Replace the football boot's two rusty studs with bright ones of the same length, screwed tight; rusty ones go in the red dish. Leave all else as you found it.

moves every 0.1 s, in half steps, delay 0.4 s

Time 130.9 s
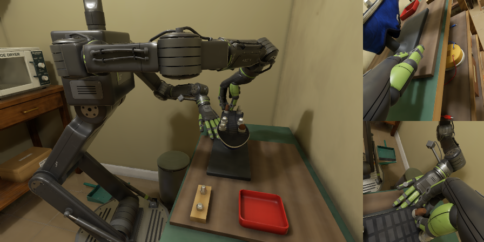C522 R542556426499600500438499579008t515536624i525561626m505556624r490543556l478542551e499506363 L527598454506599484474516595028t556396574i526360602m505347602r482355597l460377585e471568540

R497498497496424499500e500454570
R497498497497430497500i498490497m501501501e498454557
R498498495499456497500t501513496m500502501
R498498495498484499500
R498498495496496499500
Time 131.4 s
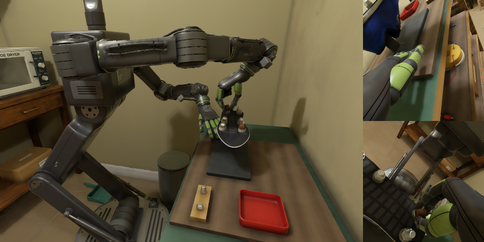C522 R541556427499600501400499501008t514535624i524560625m506555623r490543556l478542551e505504390 L527598454506599485475516595029t556396574i526360601m504346602r482355597l460377585e471568540

Rt500512496i498491496
Rt501510497i498492497m501503502
Rt500508497i498494497m501502501
R500498496499502497500t500503499i499498499m500501500
R500498496499506497500t500499500i500501500
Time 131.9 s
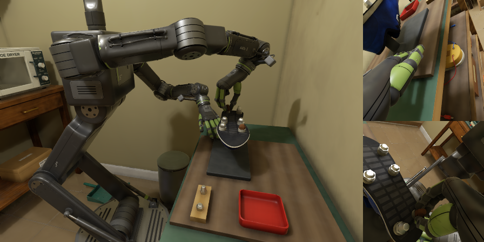C522 R541556427499600500403499474008t515535624i524560626m505556624r490543556l478542551e504498398 L527598454506599485475516595029t556396574i526359601m504346602r482355597l460377585e471568540

R500496496498524499500t500497500i500502500m500503500
R500494496498546499500t500495500i500504500m500506500e501498481
R500492494498574499500t500493500i499506500m500510501r500499502l501498502
R501490496500598500500t500495500r500498506l500498506
R500492496501610498500t500498500i500502500m501505501r500499504l500499504
R500494496500614500500r500499507l500499503e475498378
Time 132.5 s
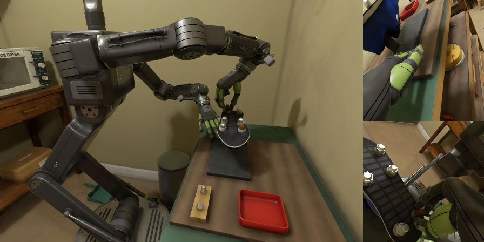C522 R541556427499600500401499487013t515532624i524562625m506558624r490543556l478542551e504498395 L527598454506599485475516595029t556396574i526359601m504346602r482355597l460377585e471568540

R500496496502614501500l500500502
R499498497501614498500r500499505
R499496497501614498500r500500502l501500502e447468400
R498498499503608499500r500500501l501500502
R498498499503570499500 Lm500526521
